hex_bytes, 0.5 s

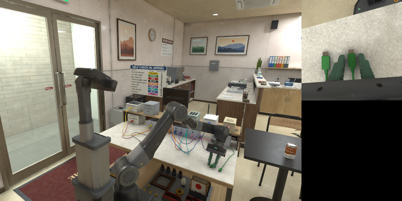R 399 641 922, -34 86 -39, -76 0 65, 27. Base. Camera 656, 0 24 97, 100 -2 0

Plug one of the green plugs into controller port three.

86D802747800800800FFF800800800
